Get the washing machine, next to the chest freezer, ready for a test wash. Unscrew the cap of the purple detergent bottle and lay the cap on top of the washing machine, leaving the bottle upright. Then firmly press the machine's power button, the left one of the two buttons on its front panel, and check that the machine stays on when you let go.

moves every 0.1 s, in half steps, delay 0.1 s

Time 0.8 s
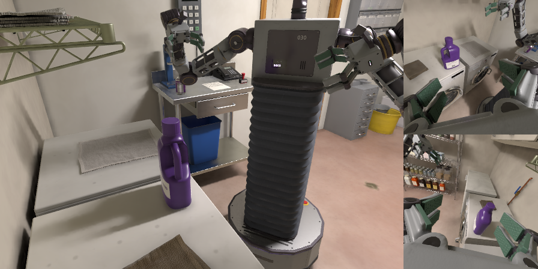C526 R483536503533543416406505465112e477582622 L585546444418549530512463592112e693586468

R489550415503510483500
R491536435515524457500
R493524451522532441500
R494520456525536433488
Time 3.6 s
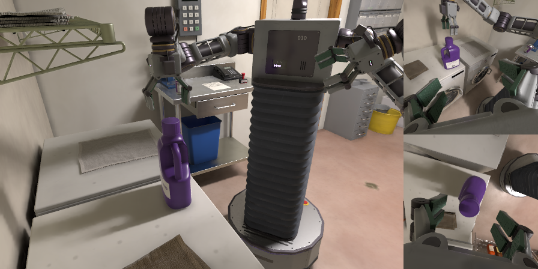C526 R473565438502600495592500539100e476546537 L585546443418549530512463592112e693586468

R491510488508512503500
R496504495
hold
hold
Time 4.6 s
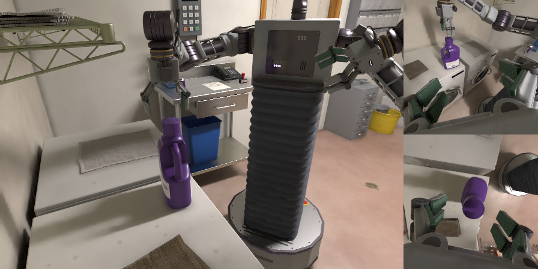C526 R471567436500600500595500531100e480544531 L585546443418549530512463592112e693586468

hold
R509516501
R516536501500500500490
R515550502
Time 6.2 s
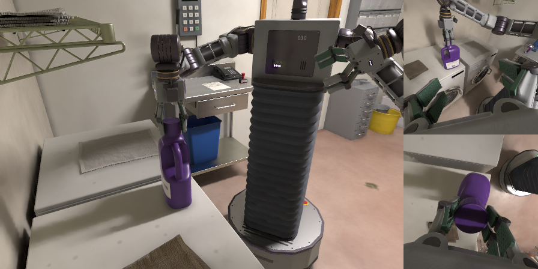C526 R474582435500600500595500531055e480551533 L585546443418549530512463592112e693586468

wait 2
R500502504
R501506503
R501510503
R501514503500498500500
R501516503500488500500
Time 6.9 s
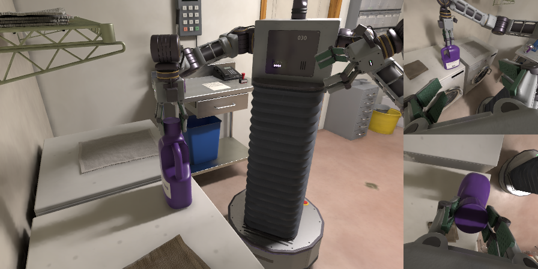C526 R474582435500600500595500531055e480551533 L585546444418549530512463592112e693586468

R501516503502474501500
R498516503502460501500
R498516503500450500500
R498516503500442500500
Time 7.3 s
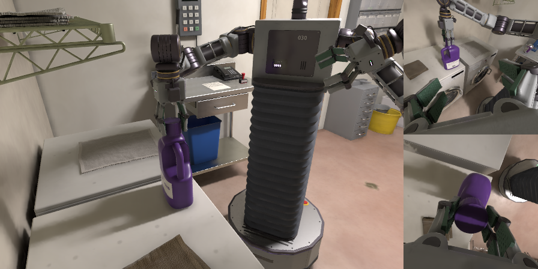C526 R475582435500600500588500548055e480551533 L586546444418549530512463592112e693586468

R498516503500440500500
R498516503500460500500
hold
hold
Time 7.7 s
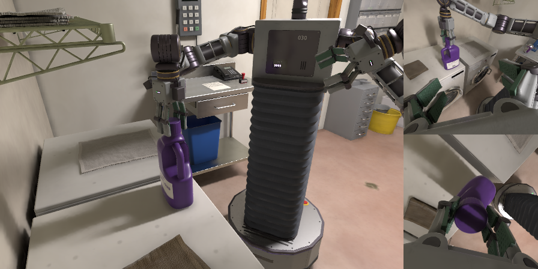C526 R475582435500600500564500577055e479549533 L586546444418549530512463592112e693586468

R498516503500468500500
R498516503500434500500
R498516503500420500500e493482503
R498514503500416500500e486460510
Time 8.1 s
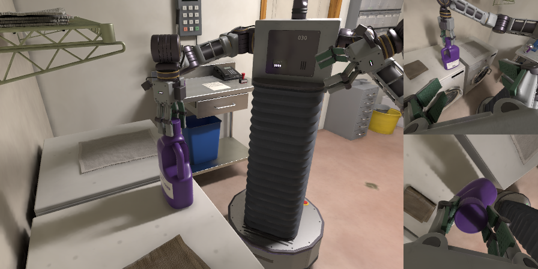C526 R475581435500600500537500593055e478547534 L586546444418549530512463592112e693586468

R498514503500416500500e486452510
R498514503500418500500e491456506
R497514505500418500500e495472504
R497514505500418500500e498488499
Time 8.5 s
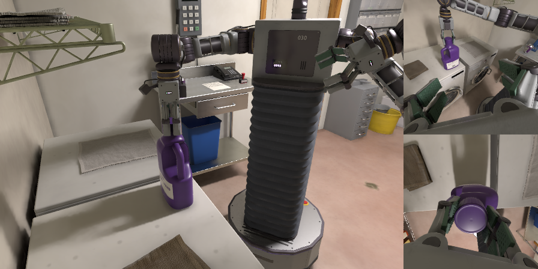C526 R475581435500600500483500598055e476538536 L585546444418549530512463592112e693586468

R500514504501420498500
R500514504501420498500
R501514503500420500500
R501514503502420501500
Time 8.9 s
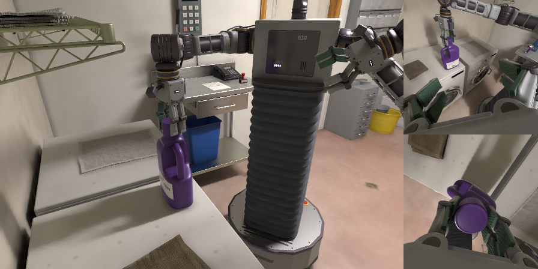C526 R474581435500600499430500571055e475536537 L585546444418549530512463592112e693586468

R501514503503418499500
R501512503503418499500
R501512503502420501500
R500512504502420501500
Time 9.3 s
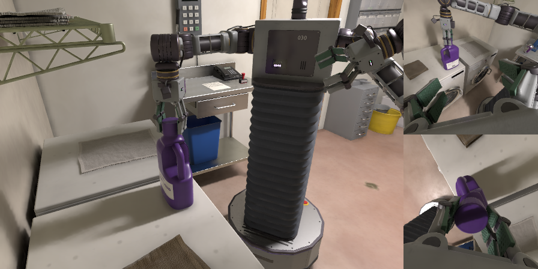C526 R474581435500600499402500518055e475536537 L585546444418549530512463592112e693586468

R500512504503418499500
R501512506502420501500
R501512506502420501500
R500512504502418501500
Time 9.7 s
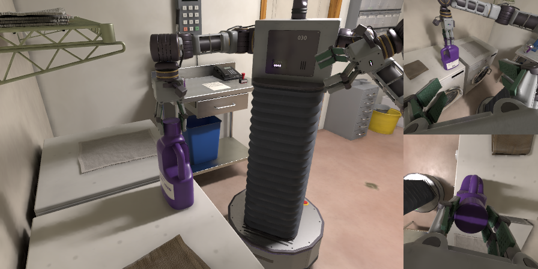C526 R474581435500600499409500460055e475535537 L585546443418549530512463592112e693586468

R500512504502418501500
R500510504502420501500
R501510506502420501500
R501510506502420501500
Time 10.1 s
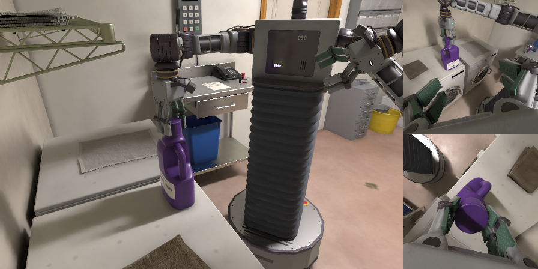C526 R474581435500600499448500415055e475535537 L585546443418549530512463592112e693586468

R501510506502420501500
R500510504502420501500
R500510504502418501500
R500510504502418501500
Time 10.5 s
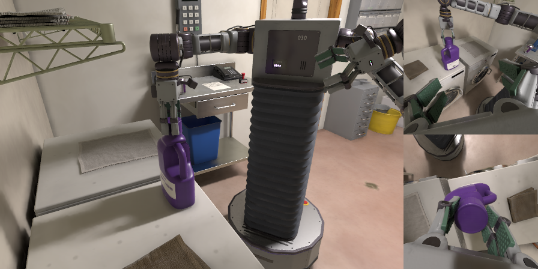C526 R474581435501600500505500400055e475535537 L585546444418549530512463592112e693586468

R500510504501420503500
R500508504499420502500
R500508504500418500500
R500508504502422501500
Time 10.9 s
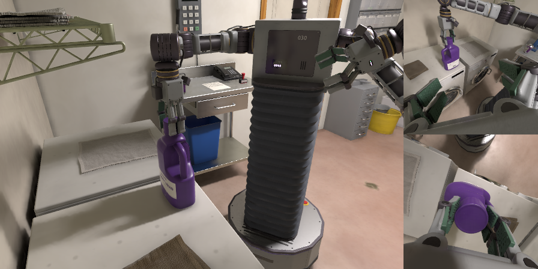C526 R474581435500600500567499426055e475534537 L585546443418549530512463592112e693586468

R500508504500430500500
R500502504500448500500
R500494504
R502484504500492500500
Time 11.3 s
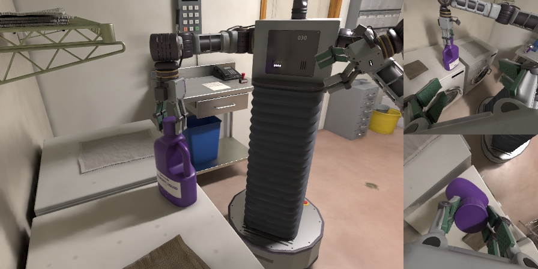C526 R474581435500600500592500462055e475534537 L585546443418549530512463592112e693586468

R502472504
R502472504
hold
hold
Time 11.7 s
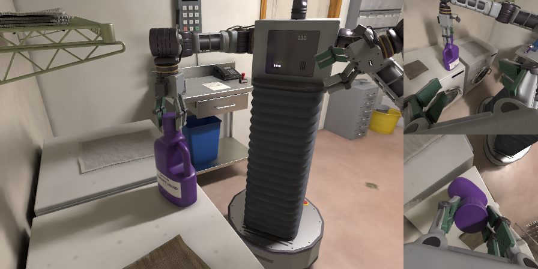C526 R474577435500600500593500463055e475532537 L585546443418549530512463592112e693586468

hold
R501476503
R504452500499506502500
R521440485495528504500
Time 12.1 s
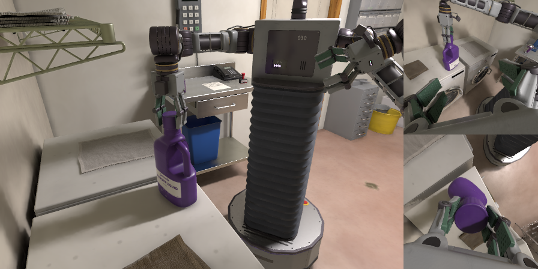C526 R474574435500600500593500463055e476530536 L585546443418549530512463592112e693586468

R541448469491552504500
R554470458489564503500
R558492451487568502500
R562504449486568500500
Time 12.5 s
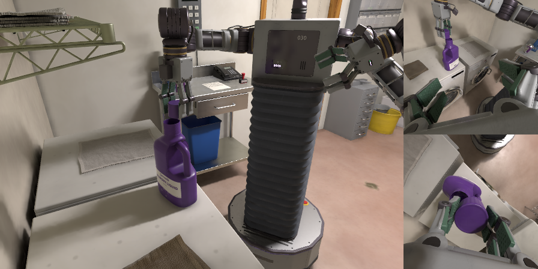C526 R483565428497600494571498430055e482527530 L585546444418549530512463592112e693586468

R562504449486568500500
R561504451484568499500
R562506449480570497500
R561512451482570496500
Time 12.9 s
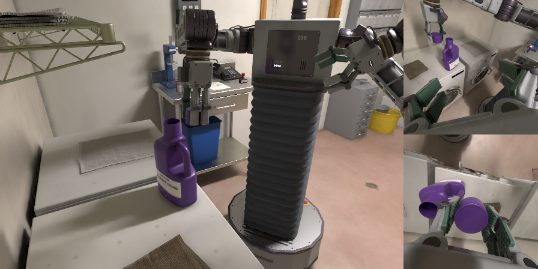C526 R495567417492599487533491406055e488527524 L585546443418549530512463592112e693586468

R556524452481570493500
R551536452479570492500
R541552457477568491500e540550470
R528564466477568491500e530560478 Le492502497
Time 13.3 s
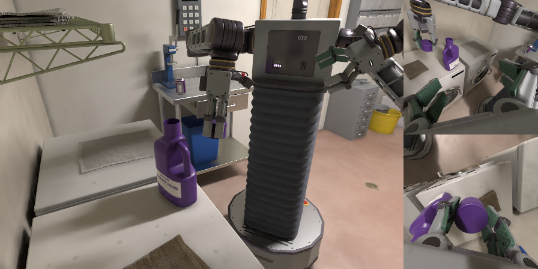C526 R508572405488597479480477405055e497530517 L586546443418549530512463592112e693586468

R515576476478570486500
R503580483479572485500
R494590491481574481500
R488594497482576480500
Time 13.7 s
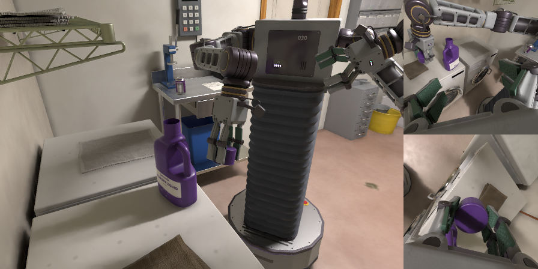C526 R513588398484595472433469433055e501541514 L585546443418549530512463592112e692587468

R480596502484578476500
R479596503484578476500
R479592503484578476500
R482588503484574476500
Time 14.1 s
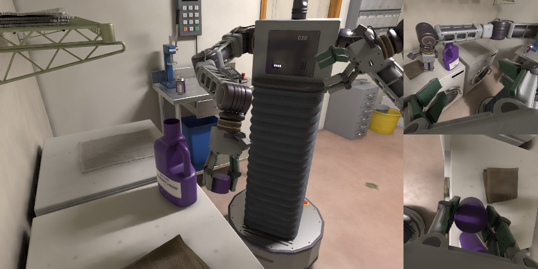C526 R509610397483594471403478486055e503552515 L585546443418549530512463592112e692587468

R485584502486570477500
R491574504488562481500
R492562505490548486500
R495554504493524493500
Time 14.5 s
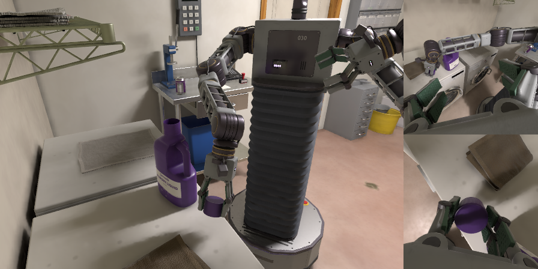C526 R506629397483594471408496539055e508561514 L585546443418549530512463592112e692587468

R497546505
R500534504500500500500
R499522506
R501508506
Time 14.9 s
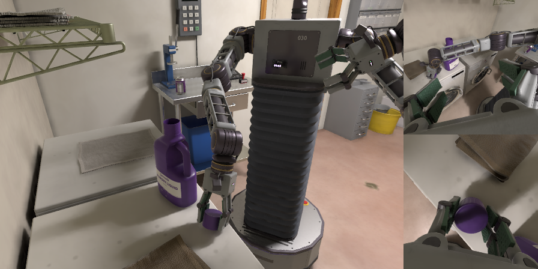C526 R505640396483594470413500549055e513564513 L585546443418549530512463592112e692587468

R500500507500500500522
hold
R499500506
hold
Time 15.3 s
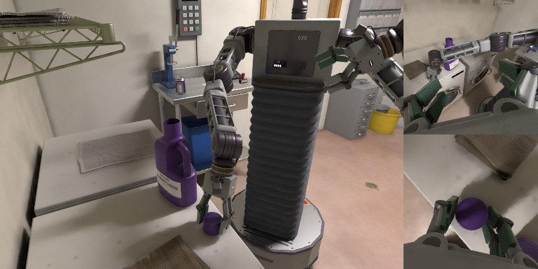C526 R506642397483594471413500549070e514565513 L585546443418549530512463592112e692587468

hold
hold
hold
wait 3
R500494507
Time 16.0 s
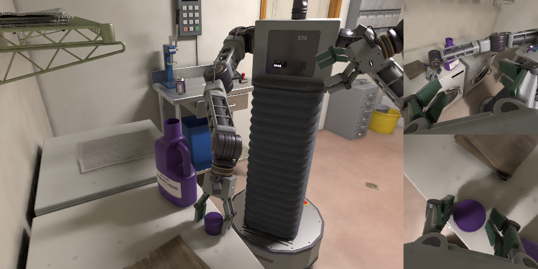C526 R505642396483594470413500549077e514565513 L585546443418549530512463592112e692587468

R499492509
hold
hold
hold
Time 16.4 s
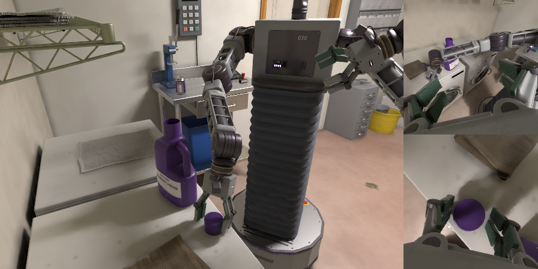C526 R505642397483594470413500549077e513565513 L585546443418549530512463592112e692587468

R504476509500500500504
R507454516
R510430522497502501500
R515422528497504501500
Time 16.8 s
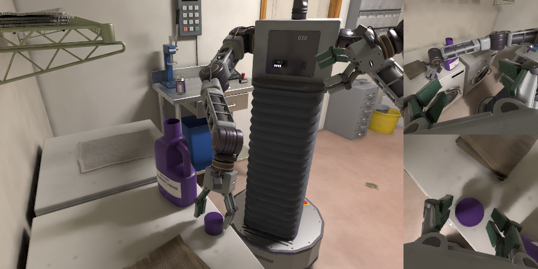C526 R506637398483594470413499549081e508564515 L586546443418549530512463592112e692587468

R529444537495508504500e464500520
R544476543493514507500
R552498549492518509500
R550526559490522513500
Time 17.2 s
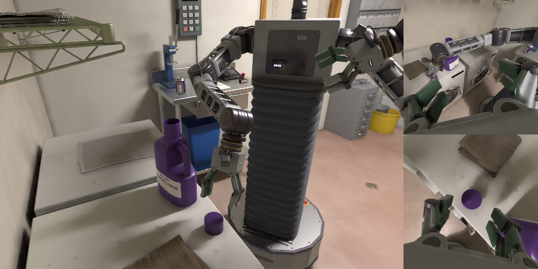C526 R512626405478592467416499554081e498564521 L585546444418549530512463592112e692587468

R543556567489526514460
R533576568487526513460
R520584566487526513460
R513588567487526513460e509526508
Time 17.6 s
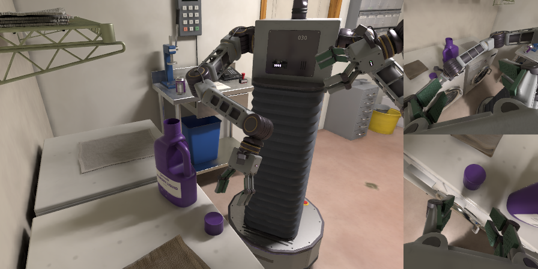C526 R522636418463586465428497569069e495571527 L586546443418549530512463592112e692587468

R508586564486526515460e511502493
R499582563486526515470e515492483
R492576563487524513500e519492481
R480566558489522510500e517494484
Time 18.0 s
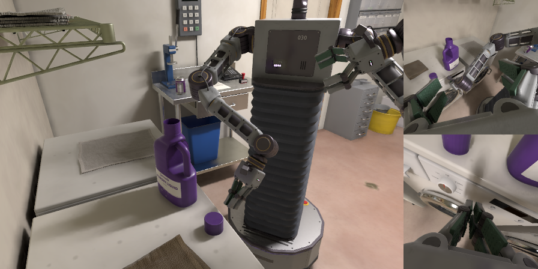C526 R523658433445576465445498583000e498573526 L585546443418549530512463592112e692587468

R473554551492520509500e516494486
R469546542494512506500e508496491
R469536530e497500501
R468520513500502500500
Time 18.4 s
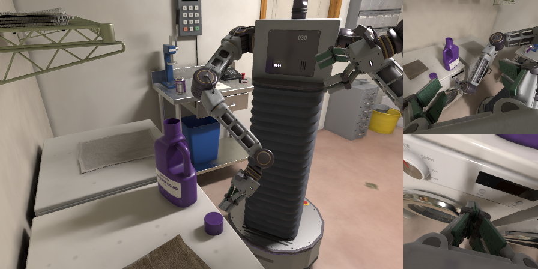C526 R518670442437570468455500589000e499572524 L585546443418549530512463592112e692587468

R470508503
R484500499
R494498501
hold
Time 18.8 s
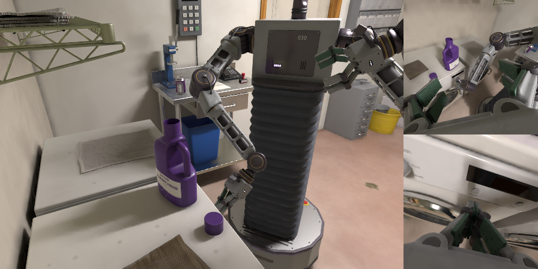C526 R513673444436570468455500589000e498572526 L585546443418549530512463592112e692587468

hold
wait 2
R498498499
hold
hold
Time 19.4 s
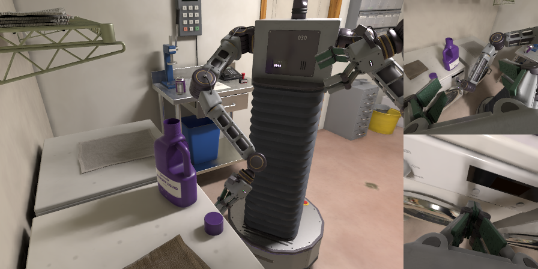C526 R512673443436570468455500589000e498572525 L585546443418549530512463592112e692587468

hold
R491492499
R484488495
R481488493
R483492494
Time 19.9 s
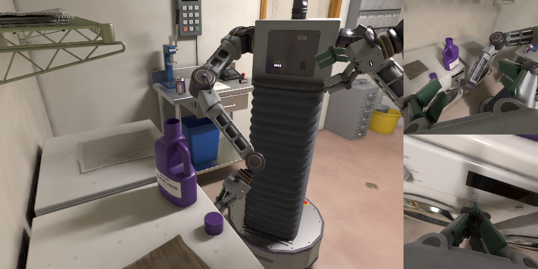C526 R510672442436570468455500589000e497572526 L585546443418549530512463592112e692587468

R484496495
R488498497
R488496497
R488496497
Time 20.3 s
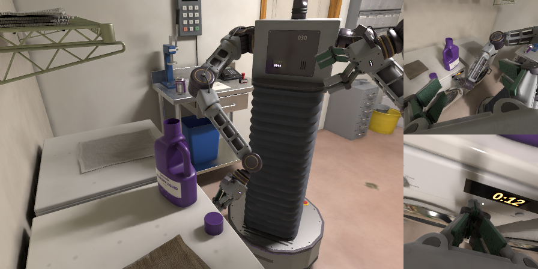C526 R507672441437571468455500589000e496571526 L585546443418549530512463592112e692587468

R488496497500500500500
R491496499
R506496506
R526496516499500502540
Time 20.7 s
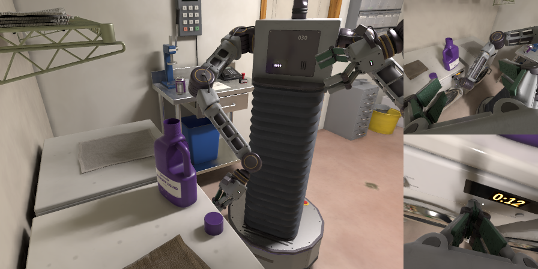C526 R508672441437571468455500589000e496571526 L585546443418549530512463592112e692587468

R551494527500500500540
R571490537500500500540
R575482539500500500540
R571476537500500500540
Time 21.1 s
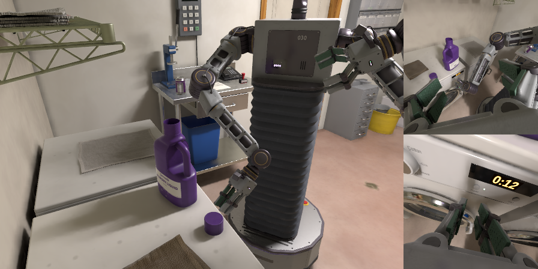C526 R521670448437571468455500589048e498572525 L585546443418549530512463592112e692587468

R560470532500500500540
R551468527500500500525e510490487
R538468521
R529472518
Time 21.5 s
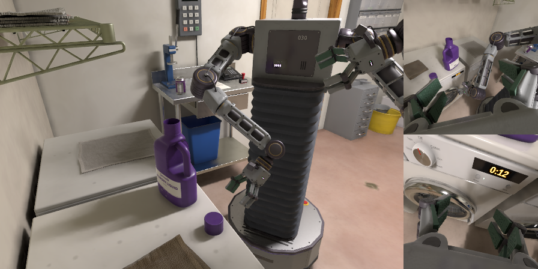C526 R532664453437571468455500589089e499571524 L585546443418549530512463592112e692587468

R515482509
hold
hold
hold
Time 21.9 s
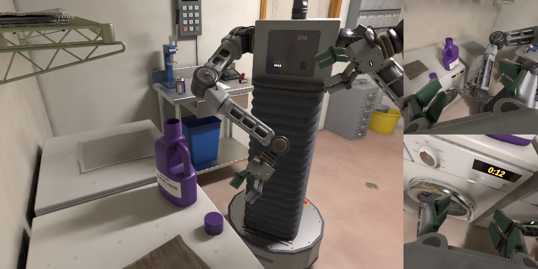C526 R535662454437571468455500589089e499570523 L585546443418549530512463592112e692587468

hold
hold
hold
hold
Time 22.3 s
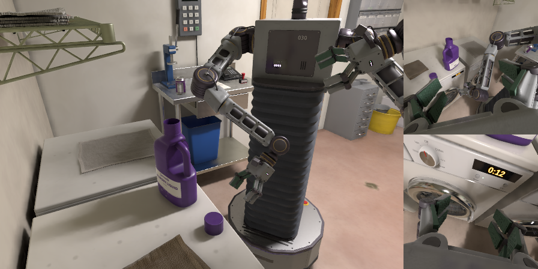C526 R535662454437571468455500589089e499570523 L585546443418549530512463592112e692587468

hold
hold
hold
hold
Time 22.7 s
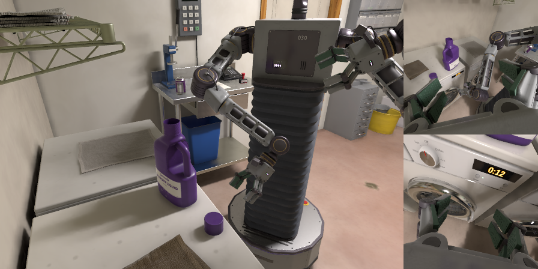C526 R535662454437571468455500589089e499570523 L585546443418549530512463592112e692587468

done
